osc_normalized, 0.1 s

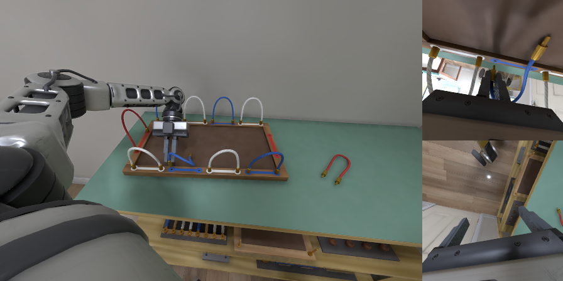R 301 -291 1054, 0 0 -100, 56 83 0, 110. L 315 362 910, -62 -41 -67, 55 -84 1, 11. Base. Head 35 41. Camera 108 49 1298, 61 44 -66, 58 -81 0

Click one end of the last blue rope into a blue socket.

[0.000, 0.000, 0.000, 0.000, 0.000, 0.000, -1.00, -0.001, 0.000, -0.014, 0.000, 0.000, 0.000, 1.00, 0.000, 0.000, 0.000, 0.000, 0.000]
